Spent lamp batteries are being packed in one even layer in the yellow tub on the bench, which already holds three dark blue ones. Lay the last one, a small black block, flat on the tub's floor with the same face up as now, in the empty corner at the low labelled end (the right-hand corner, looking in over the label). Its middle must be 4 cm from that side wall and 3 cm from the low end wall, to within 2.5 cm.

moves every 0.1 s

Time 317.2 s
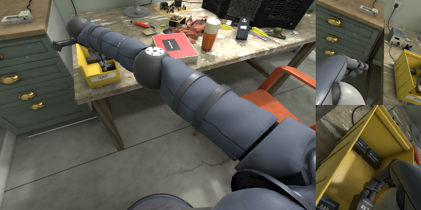C551 R438606395522598502469505595029t514508625i521551623m507551622r488590622l472592608e498554319 L390565320561557556571492430096t515512623i521394624m504394625r487393622l472396602e382602229

R501521499
R501518499
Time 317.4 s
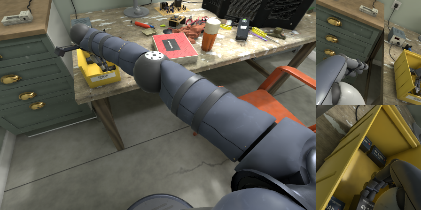C551 R439610395522598502469505595029t514508625i521551623m507551622r488590622l472592608e498556319 L390565321561557556571492430096t515512623i521394624m504394625r487393622l472396602e382602229

R500515499
R500510499
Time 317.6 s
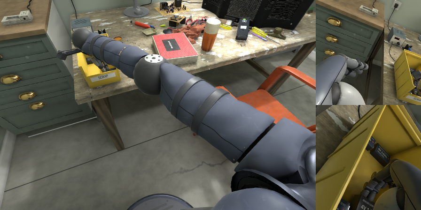C551 R439613394522598502469505595029t514508625i521551623m507551622r488590622l472592608e498558319 L390565320561557556571492430096t515512623i521394624m504394625r487393622l472396602e382602229

R500507499
R501504500
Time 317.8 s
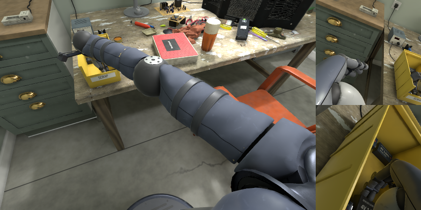C551 R439614394522598502469505595029t514508625i521551623m507551622r488590622l472592608e498559318 L390565321561556556571492430096t515512623i521394624m504394625r487393622l472396602e382602229

hold
hold
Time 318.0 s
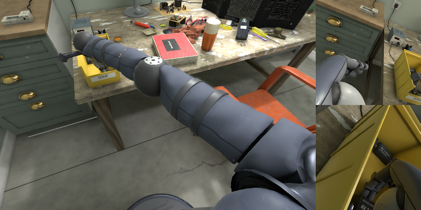C551 R439615394522598502469505595029t514508625i521551623m507551622r488590622l472592608e498559318 L390565320561557556571492430096t515512623i521394624m504394625r487393622l472396602e382602229

hold
Rt498505499i500499499m499497498
Rt499502500i500499500m500499500
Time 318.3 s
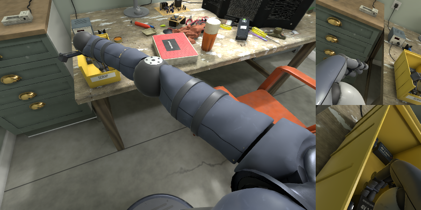C551 R439615394522598502469505595029t514507625i521551623m506552622r488590622l472592608e498559318 L390565321561556556571492430096t515512623i521394624m504394625r487393622l472396602e382602229

Rt500499500i500501500m500501500r500501500l500501500
Rt501499500i500502500m501502500r500503500l500502499
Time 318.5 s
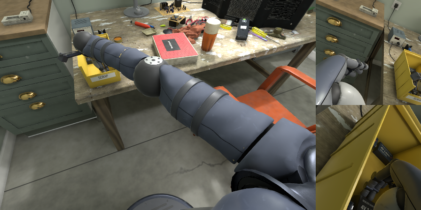C551 R439615394522598502469505595032t513505625i521552624m507553623r488590622l472592608e498559318 L390565320561557556571492430096t515512623i521394624m504394625r487393622l472396602e382602229

Rt501498501i500503500m501503500r500504500l500503499
Rt500497500i500504500m501504500r500505500l500505498
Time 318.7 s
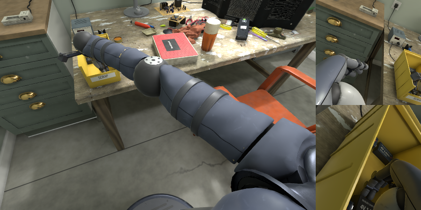C551 R439615394522598502469505595034t514504625i521553623m507554622r488592622l473592608e498559318 L390565321561556556571492430096t515512623i521394624m504394625r487393622l472396602e382602229

Rt500489499i500520501m500522502r500511500l500507497
Rt501489499i501527503m500525503r500509500l500508496
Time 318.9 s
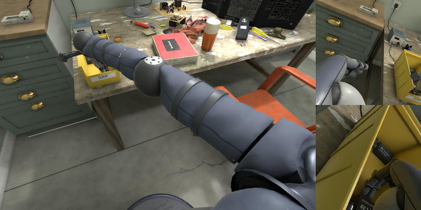C551 R439614394522598502469505595045t514501625i521560624m508561623r488597622l473596606e498559318 L390565321561556556571492430096t515512623i521394624m504394625r487393622l472396602e382602229

Rt501494499i500523502m499524502
Rt501501500i500517500m497515501r500499500l499502499
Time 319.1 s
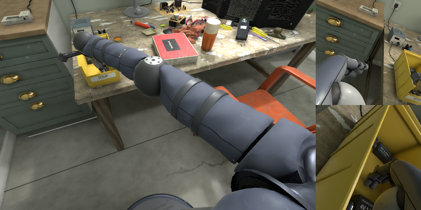C551 R439614394522598502469505595067t514494624i522576626m508576625r487602622l473599605e498559318 L390565321561556556571492430096t515512623i521394624m504394625r487393622l472396602e382602229

R500499499t501504500i499509499r500496500l499499501
R500494499t500505500m498504500r500494500l499498501
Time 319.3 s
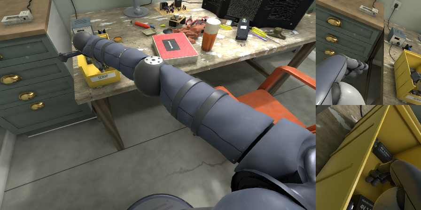C551 R439614394522598502469505595075t515496624i522585626m506586625r488601622l473599605e498559319 L390565321561556556571492430096t515512623i521394624m504394625r487393622l472396602e382602229

R500488501t500505500r500494500l500496502
R499479502502501501500t500506500r500494500l500495502
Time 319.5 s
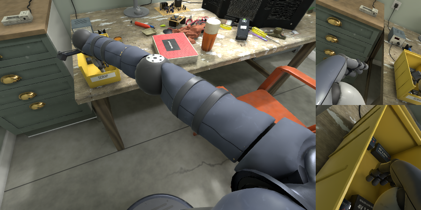C551 R439613394522598502469505595074t515499624i521588625m505588625r488597622l472598606e499558319 L390565320561556556571492430096t515512623i521394624m504394625r487393622l472396602e382602229

R497471502504500501500t500506500r500493500l500495502
R497462503505500501500t500504500r500494500l500496502
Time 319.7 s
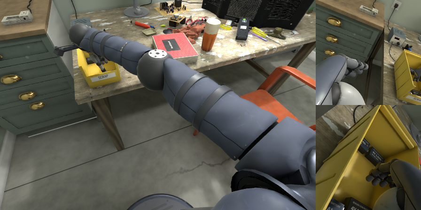C551 R438606395521598505470501595070t515503624i521588625m505588625r488592622l472593608e501555321 L390565321561556556571492430096t515512623i521394624m504394625r487393622l472396602e382602229

R497455503505500502500
R497452501504500503500
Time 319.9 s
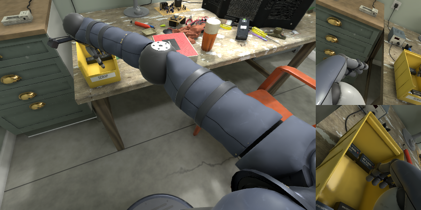C551 R437597396520598509470497595068t515505624i521588625m505588625r488589622l472591609e502551322 L390565320561556556571492430096t515512623i521394624m504394625r487393622l472396602e382602229

R500453500503499505500
R502462499501498510500
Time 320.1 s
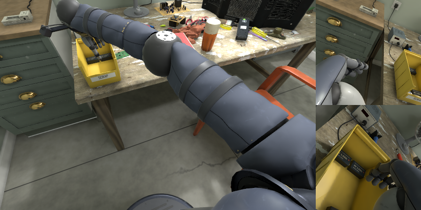C551 R437586396516598512469494595068t515505624i521588625m505588625r488589622l472590609e505546324 L390565321561556556571492430096t515512623i521394624m504394625r487393622l472396602e383602230

R506471500500497514500
R509477498500496517500e545502524
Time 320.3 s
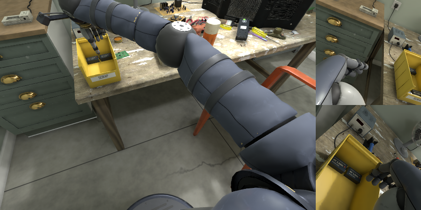C551 R437580396506599512468490594068t515505624i521588625m505588625r488589622l472590609e514544329 L390565321561556556571492430096t515512623i521394624m504394625r487393622l472396602e382602230

R512478496500495518500
R515481495499495518500
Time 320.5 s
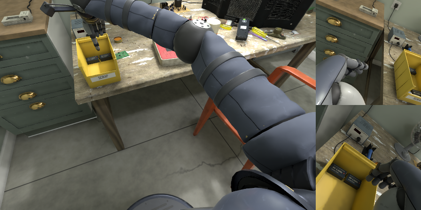C551 R439575395493599513466486593068t515505624i521588625m505588625r488589622l472590609e524545334 L390565320561556556571492430096t515512623i521394624m504394625r487393622l472396602e382602229

R518484493499496517500
R520487492499496517500
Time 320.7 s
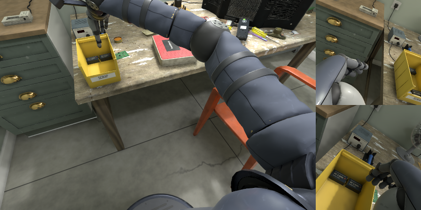C551 R442572394480597512466482592068t515505624i521588625m505588625r488589622l472590609e535547336 L390565320561556556571492430096t515512623i521394624m504394625r487393622l472396602e382602229

R522490491499495518500
R523492491500495518500
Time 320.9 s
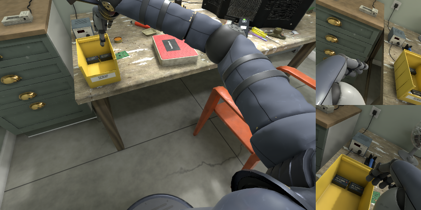C551 R447569392467594511465477591068t515505624i521588625m505588625r488589622l472590609e546551338 L390565320561556556571492430096t515512623i521394624m504394625r487393622l472396602e382602229

R523494491500496517500
R523495491499496517500
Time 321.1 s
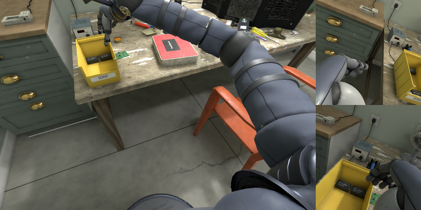C551 R451568390455589510466472590068t515505624i521588625m505588625r488589622l472590609e555555338 L390565320561556556571492430096t515512623i521394624m504394625r487393622l472396602e382602229

R521496492499496516500
R514497495500497510500
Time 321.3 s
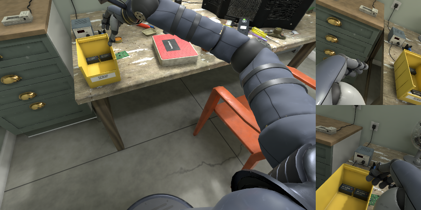C551 R455566388444582508467468589068t515505624i521588625m505588625r488589622l472589609e564559337 L390565321561556556571492430096t515512623i521394624m504394625r487393622l472396602e382602229

hold
hold
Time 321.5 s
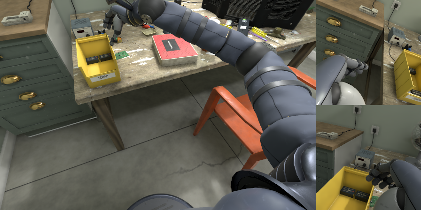C551 R456566387441580508467467588068t515505624i521588625m505588625r488589622l472589609e566560336 L390565320561557556571492430096t515512623i521394624m504394625r487393622l472396602e382602229

hold
R500501500
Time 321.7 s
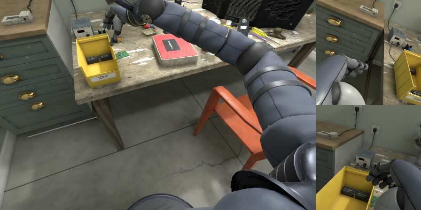C551 R457566387441581508467467588068t515505624i521588625m505588625r488589622l472589609e566560336 L390565321561556556571492430096t515512623i521394624m504394625r487393622l472396602e383602229

hold
hold
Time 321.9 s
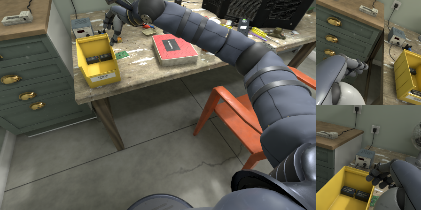C551 R456566387441581508467467588068t515505624i521588625m505588625r488589622l472589609e566560336 L390565321561557556571492430096t515512623i521394624m504394625r487393622l472396602e382602229

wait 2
R501500500
hold
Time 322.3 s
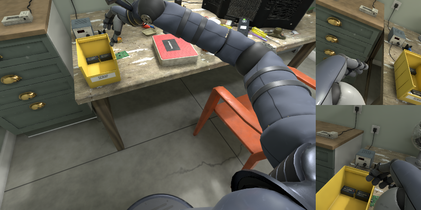C551 R456566387441581508467467588068t515505624i521588625m505588625r488589622l472589609e566560336 L390565320561557556571492430096t515512623i521394624m504394625r487393622l472396602e382602229

hold
hold
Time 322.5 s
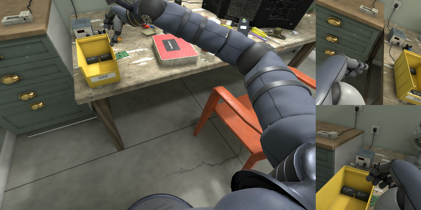C551 R457566387441581508467467588068t515505624i521588625m505588625r488589622l472589609e566560336 L390565321561557556571492430096t515512623i521394624m504394625r487393622l472396602e382602229

hold
hold
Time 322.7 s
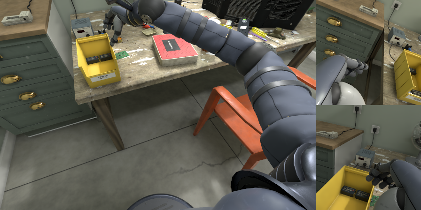C551 R457566387441581508467467588068t515505624i521588625m505588625r488589622l472589609e566560336 L390565321561557556571492430096t515512623i521394624m504394625r487393622l472396602e382602229

hold
hold
